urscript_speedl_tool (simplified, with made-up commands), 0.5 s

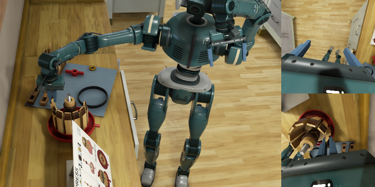R -314 1095 1147, 0 100 0, -100 0 -3, 9. L 379 766 1061, 26 94 -23, -97 26 -2, 110. Base. Camera 2239, 5 67 74, 100 -7 0

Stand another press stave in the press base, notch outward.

right: speedl(in_tool([-0.001, -0.002, 0.038, 0.00, 0.00, 0.00]), a=5)
right: rq_move(255)
left: speedl(in_tool([0.000, 0.000, 0.000, 0.00, 0.00, 0.00]), a=5)
left: rq_move(0)
set_base([0.000, 0.000, 0.000])
